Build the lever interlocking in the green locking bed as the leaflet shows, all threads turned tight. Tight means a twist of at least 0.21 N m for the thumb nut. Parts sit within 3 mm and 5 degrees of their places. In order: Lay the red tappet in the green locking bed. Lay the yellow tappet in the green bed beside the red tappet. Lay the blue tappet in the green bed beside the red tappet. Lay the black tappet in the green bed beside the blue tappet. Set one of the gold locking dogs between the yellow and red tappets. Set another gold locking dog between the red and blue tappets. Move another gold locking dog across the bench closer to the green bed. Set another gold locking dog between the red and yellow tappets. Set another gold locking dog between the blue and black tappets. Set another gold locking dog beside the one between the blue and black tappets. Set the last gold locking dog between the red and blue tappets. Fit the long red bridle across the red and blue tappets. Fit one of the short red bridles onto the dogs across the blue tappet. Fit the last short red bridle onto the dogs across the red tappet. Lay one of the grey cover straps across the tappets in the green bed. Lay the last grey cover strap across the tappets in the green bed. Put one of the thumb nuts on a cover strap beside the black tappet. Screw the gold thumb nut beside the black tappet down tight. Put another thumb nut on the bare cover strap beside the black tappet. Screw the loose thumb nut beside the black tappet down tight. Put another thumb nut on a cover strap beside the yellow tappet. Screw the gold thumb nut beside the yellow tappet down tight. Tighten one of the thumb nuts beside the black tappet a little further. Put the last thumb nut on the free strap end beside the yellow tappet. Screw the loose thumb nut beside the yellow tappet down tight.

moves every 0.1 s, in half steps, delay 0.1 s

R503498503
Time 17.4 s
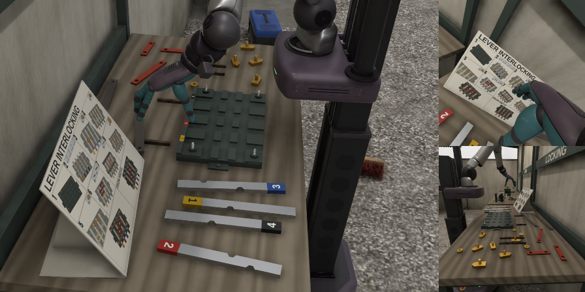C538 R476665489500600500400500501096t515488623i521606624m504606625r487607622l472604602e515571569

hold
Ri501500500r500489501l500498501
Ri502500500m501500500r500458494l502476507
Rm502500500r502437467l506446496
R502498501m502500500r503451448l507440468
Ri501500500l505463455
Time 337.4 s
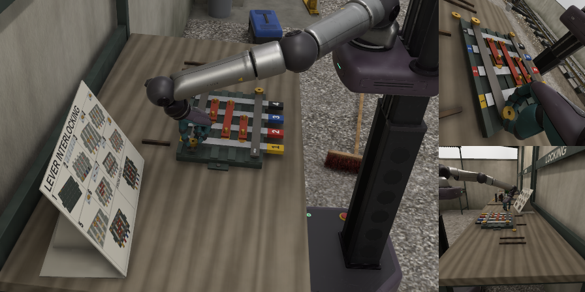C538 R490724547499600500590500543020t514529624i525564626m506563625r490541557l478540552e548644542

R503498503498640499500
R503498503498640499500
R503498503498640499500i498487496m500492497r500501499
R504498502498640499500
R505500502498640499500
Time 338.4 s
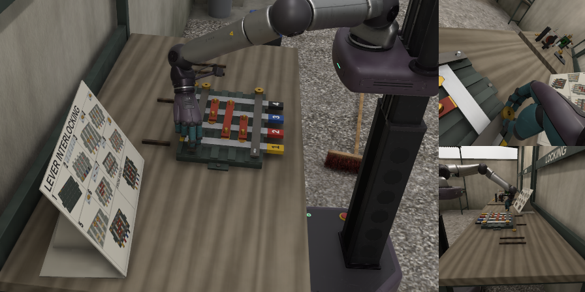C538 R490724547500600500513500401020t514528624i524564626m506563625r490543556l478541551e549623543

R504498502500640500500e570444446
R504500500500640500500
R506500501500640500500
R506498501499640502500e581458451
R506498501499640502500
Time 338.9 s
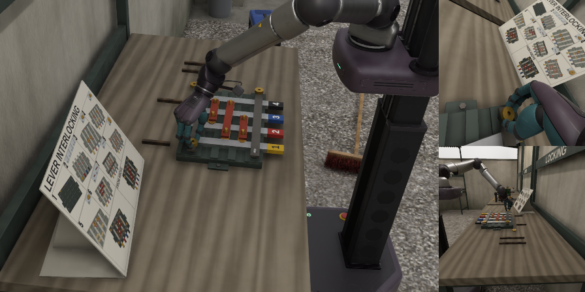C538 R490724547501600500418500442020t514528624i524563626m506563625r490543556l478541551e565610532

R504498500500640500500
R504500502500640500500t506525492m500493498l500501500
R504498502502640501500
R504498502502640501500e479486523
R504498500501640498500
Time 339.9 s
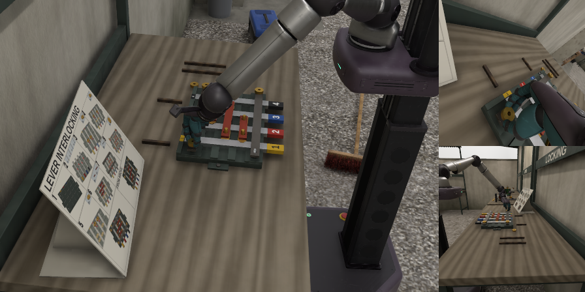C538 R490724547499600500470500596020t513528624i524563626m506563625r490543556l478542551e562609535

R502500501499638497500
R504500502499638497500
R503500503499632497500
R503498503499596497500
hold
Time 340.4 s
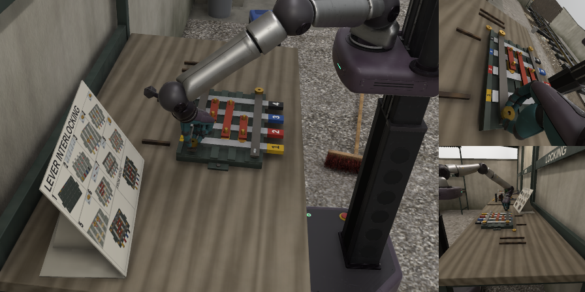C538 R490724547499600500569501572020t515529624i524565626m505563625r490543556l478542551e545628548

hold
hold
hold
hold
Rt503512497i499492498m500496499
R505500504500500500500t501500500i500499500m500499500
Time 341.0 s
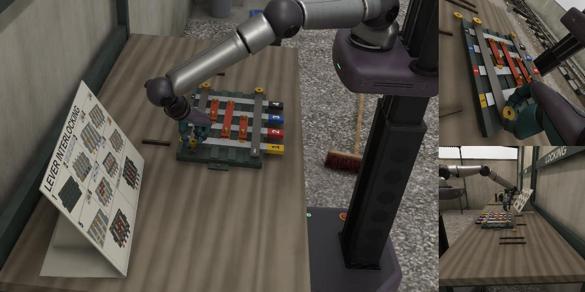C538 R490724547500600500579500561021t515529624i524565626m505563625r490543556l478542551e544629549

Rt500498500i500502500m500502500
Rt500496500i500504500m500504500
Rt500493500i500509500m500509500r500499502l500499501
Rt500493500i500507500r500497503l501498505
Rt500497500m501505500r500498506l500499503
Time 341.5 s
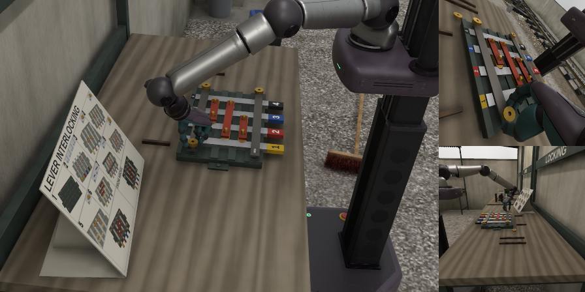C538 R490724547500600500579500561037t515521625i524573626m505572626r490541558l478541553e544629549

Ri500500499m501501500r500499504l501499505
Rl501499504
Rr500500502
R501498503500476500500r500500502l500500502
R501498503500434500500r500500502l500500501
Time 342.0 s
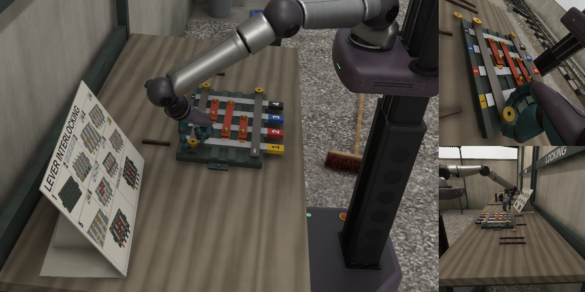C538 R491724547500600500579500561038t515520625i524573625m506573626r490540563l479539558e544629549

R502498501500396500500r500500502e551446446
R504496502500372500500r500500502
R504496502502364501500l500500501
R503496503502360501500
R501496503502360501500
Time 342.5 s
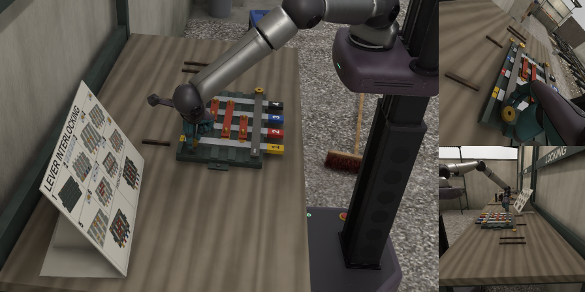C538 R490724547500600500505500600038t515520625i524573625m506573626r490540566l478539560e556614537

R502496501502360501500
R504498500502360501500
R504498500502360501500
R504498502499360502500
R504498500500362500500
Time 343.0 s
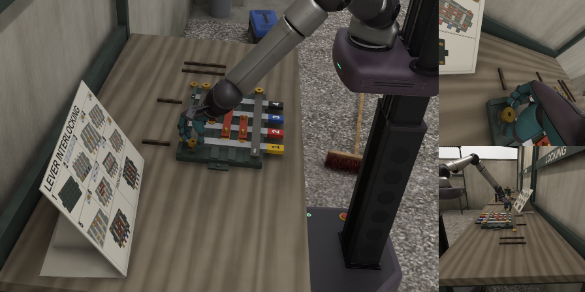C538 R490724547500600500419500559038t515520625i524573625m506573626r490540566l478539560e568602533

R506498501500362500500e528528467
R508498501500362500500
R508498501500360500500
R507498503500360500500e458560505
R505498504498360499500e434552530
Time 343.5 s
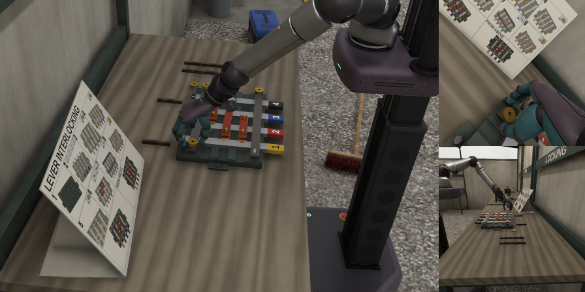C538 R490724547500600501407500464038t515520625i524573625m506573626r490540566l478539560e569610529

R503498503498362499500
R504498506498362499500e419550553
R505498504498362499500
R504498506498360499500
R504498506498360499500e441568548
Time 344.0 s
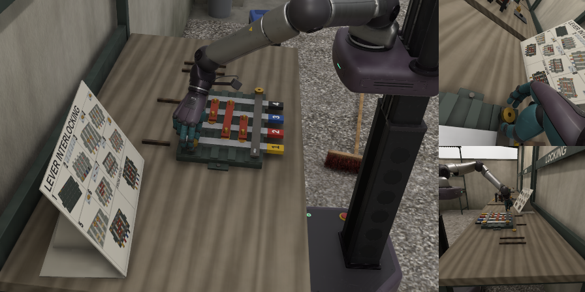C538 R490724546499600501478500402038t515520625i524573625m506573625r490540566l478539560e554620538

R501498507500360500500
R502500505501362498500
R503500503501362498500
R503500503501362498500
R503498503501362498500
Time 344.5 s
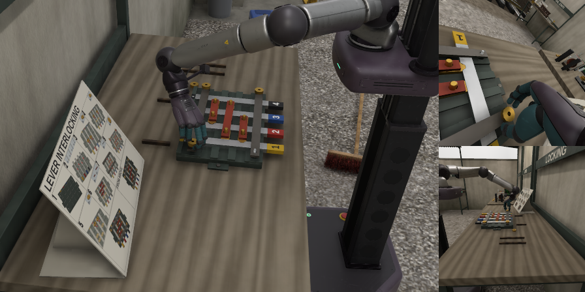C538 R490724547499600500571501429038t515520625i524573625m506573625r490540566l478539560e545634546

R503498503500364500500
R503498503500364500500
R504498502500364500500
R502498501501362498500
R503500499503362499500
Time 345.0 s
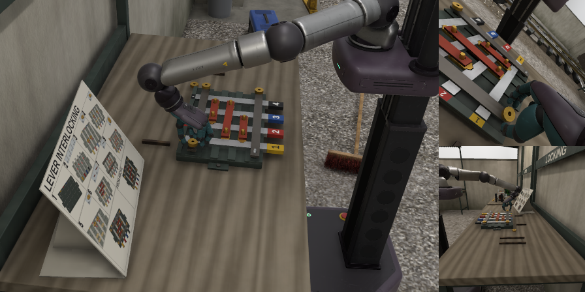C538 R490724547499600499598501520038t515520625i524573625m506573625r490540566l478539560e547644544

R503498499502362501500
R503498499502362501500
R504496502502362501500
R503496503502362501500
R503494503502386501500
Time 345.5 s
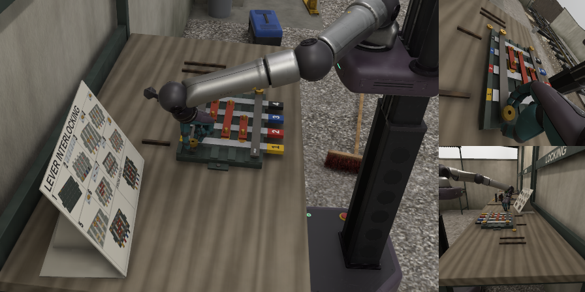C538 R490725547500600499538501593038t515520625i524573625m506573625r490540566l478539560e567646525

R503494503502428501500
R500496504502466501500
R500498504
hold
hold
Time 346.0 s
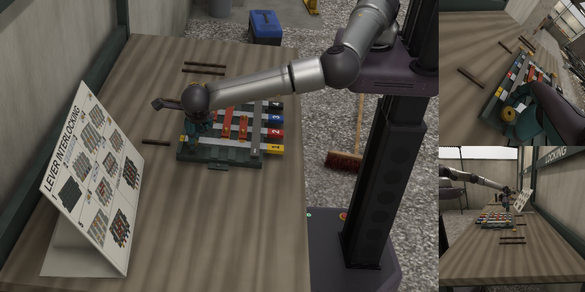C538 R490724547500600500506500600038t515520625i524573625m506573626r490540566l478539560e576645520

R504498502t500506500i500496500m500495500
hold
Rt500506500i500496500m500494500
Rt500505500i500496500m500494500
Rt500505500i500496500m500494500
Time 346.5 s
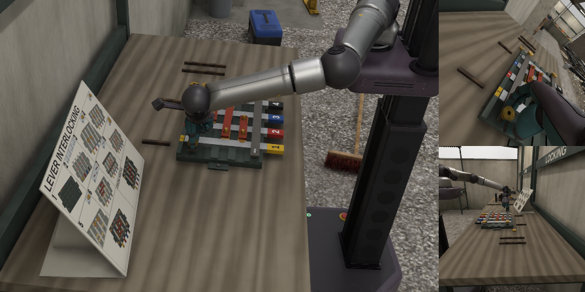C538 R491724547500600500506500600025t515527625i524568625m506566626r490540566l478539560e576645519

Rt500500499i500496500m500497500
Rt500502499i499500500m500498499
Rt501511497i499497499m500495497r500500499l500500499
Rt502520495i499493498m500491496r500500497l501500497
Rt502525492i499490497m499488495
R501498503500508500500t502523492i499490497r500500497l501500497
R501498503499544502500r500500497
